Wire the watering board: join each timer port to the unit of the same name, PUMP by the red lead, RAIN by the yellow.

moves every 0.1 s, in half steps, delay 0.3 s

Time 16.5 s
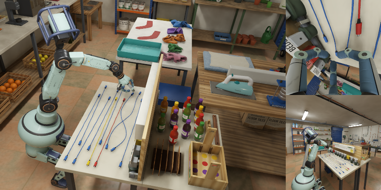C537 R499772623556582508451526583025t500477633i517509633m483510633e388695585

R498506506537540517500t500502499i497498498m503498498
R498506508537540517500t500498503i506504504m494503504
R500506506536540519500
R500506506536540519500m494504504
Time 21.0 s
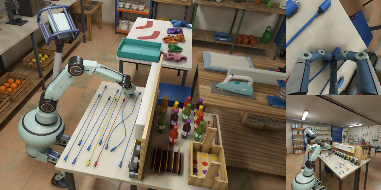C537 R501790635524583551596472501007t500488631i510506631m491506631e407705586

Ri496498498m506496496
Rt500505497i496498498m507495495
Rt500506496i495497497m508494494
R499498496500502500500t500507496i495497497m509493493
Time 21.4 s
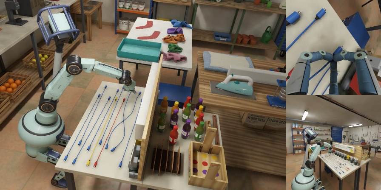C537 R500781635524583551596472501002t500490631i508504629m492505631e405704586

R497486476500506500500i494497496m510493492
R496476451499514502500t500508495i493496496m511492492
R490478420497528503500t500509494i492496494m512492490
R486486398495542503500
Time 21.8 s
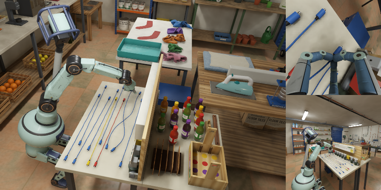C537 R500781635524583551596472501001t500491631i506503629m493506632e405703586

R482492390497550503500t500510493i491495493m513491489
R482494386497554503500t500511493i490494493m514490488
R482496386497556503500t500511492i489494492m515490487
R480498390498556501500t500512491i489494491
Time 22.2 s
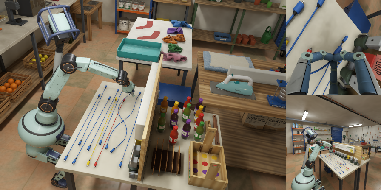C537 R499777618532584544595473482001t500491632i506503629m493506632e396699582

R480500390496556499500t500513491i488493490m516489485
R480498390497556497500t500513490i487493489m517488484
R480498390499556498500
R484498387499556496500t500514489i486492488m518487483
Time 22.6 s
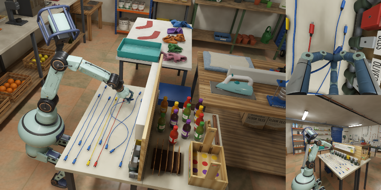C537 R496776596544585529582474450000t500491632i506503630m493506633e385694579

R492498385498554493500i485491487m519487482
R504496388496550493500t500515488i485491486m519487481
R524498405498540493500t500516487i484491485m520486480
R544498430498530493500
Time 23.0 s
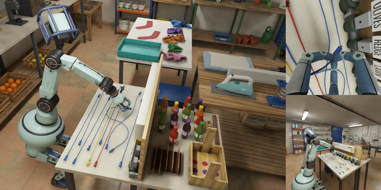C537 R491775568555584505550473418000t500492633i506504630m493506633e378691579

R548500458497516495500t500517487i483490484m521486479
R541502483
R525500495t500515488i484491486m519487481
Rt500512491i487493490m516488485
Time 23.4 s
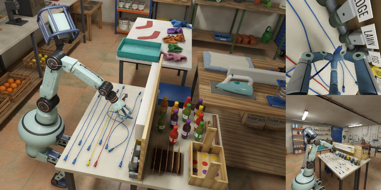C537 R496774547558580487521470407000t500492633i506503630m493506633e382693578

hold
hold
Rt500513490
hold
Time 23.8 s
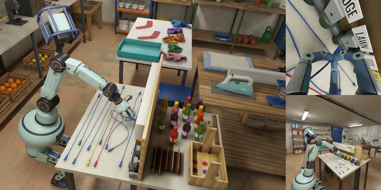C537 R502774545558580486519469407000t500492633i506504631m493506634e387695576

R500500500501502498500
R502500499500502494500
R507498498497500489500
R507496498498500485500
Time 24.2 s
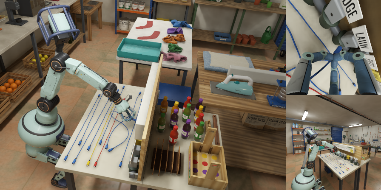C537 R501774545559580486519469407000t500492633i506504631m493506634e387695576

R507496498498502485500
R509498497497502489500
R514498496498500493500
R516500496499500496500
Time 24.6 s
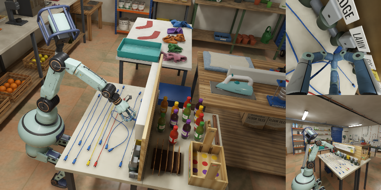C537 R503774544564575485516467407000t500492633i506504631m493506634e386694577

R518500497
R520500497t500514489i486492488m517488483
R524502497t500515488i485491486m519487481
R526502495t500517487i483490484m521486479
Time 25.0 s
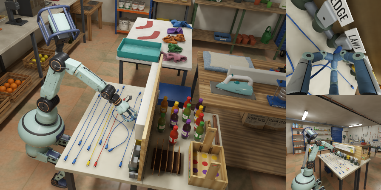C537 R505773544569571483513465407000t500492633i506504631m493506634e387694576

R526500495t500517486i482489483m522485477
R526500495
hold
R515500498
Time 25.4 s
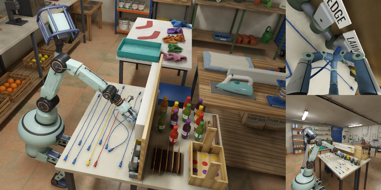C537 R507773543569571483513465407000t500492633i506504630m493506634e389695576

R506500500
R504502501
hold
hold
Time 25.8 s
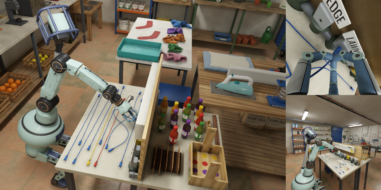C537 R508773543569571483513465407000t500491633i505503630m492505634e389695576

Ri483490484m522486478
Rt500512490i489493489m516490484
Rt500500496i500500498m503497494
Rt500491500i509505502m493503499
Rt500490500i511506502m491504499
R502500501t500490501i510506503m491504500
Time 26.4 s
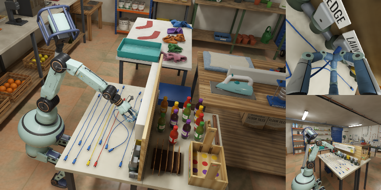C537 R508773543569570483513465407000t500492633i505503630m493505634e388695576

Rt500496501m494503501
Ri502501501m498501501
R500498500t500501500m500500501
R498492501
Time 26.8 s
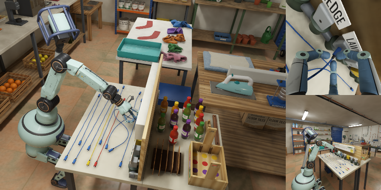C537 R508774543569570483513465407018t500482633i514508632m486508632e389695576

R496486501
R494476500i499500500m501500500
R489470501
R469474499503506503500
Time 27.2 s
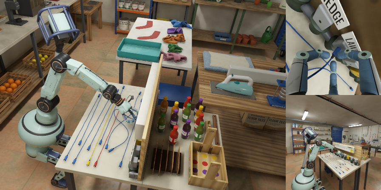C537 R508772543569570483513465407021t500482633i516509633m484509633e388695576

R450482492507516506500
R447492474510532509500
R452502457513546512500
R463506447513552512500
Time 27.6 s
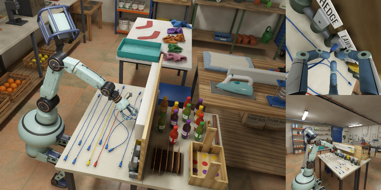C537 R503767543567572482510467406020t500482633i515509633m484509633e384693577

R470506445513554512500
R479506446511556512500
R483508445510558509500
R485508445506558508500
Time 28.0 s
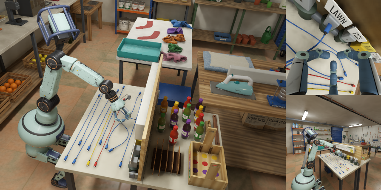C537 R493767533553579469480476405020t500482632i515509633m484509633e381692578

R482508447504558507500
R484508449503556505500
R484510449503556503500
R484512449501558504500
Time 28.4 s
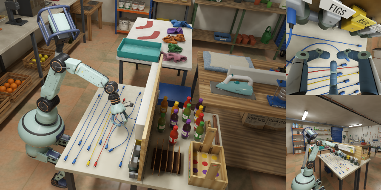C537 R489769522534584458448479417020t500482632i515509633m484509633e388695575

R484512447497558503500
R482516449494556505500
R479522450494554505500
R483532458494550505500
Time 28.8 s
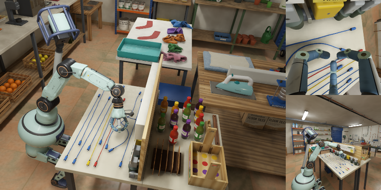C537 R484771509507586449415478451020t500482632i515509633m484509633e398701571

R486540464496544507500
R490538476496530507500
R495530488497516503500
R497516497
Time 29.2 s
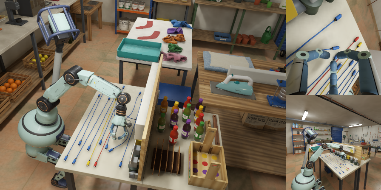C537 R479777499484584448404474489020t500482632i515509633m484509633e409709565

hold
hold
hold
R495512488500502500500
